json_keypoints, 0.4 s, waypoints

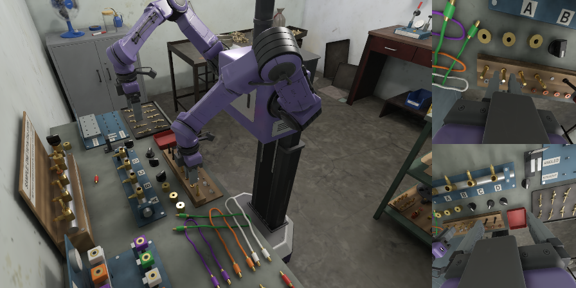R 492 -154 1063, 0 0 -100, 0 -100 0, 94. L 399 126 913, -1 0 -100, 1 -100 0, 22. Base. Camera 629 733 1548, -38 -70 -61, -88 48 -1
{"right": {"points": [492.1, -154.4, 1182.6, 491.5, -97.4, 1062.6, 491.8, -211.4, 1062.6]}, "left": {"points": [400.1, 126.4, 1033.2, 399.5, 105.0, 913.3, 399.1, 147.0, 913.2]}, "base": [0.0, 0.0, 0.000]}

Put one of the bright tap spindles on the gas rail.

{"right": {"points": [491.8, -154.7, 1182.6, 491.2, -97.6, 1062.7, 491.4, -211.6, 1062.6]}, "left": {"points": [399.6, 126.3, 1027.7, 399.3, 105.0, 907.8, 398.9, 147.0, 907.7]}}
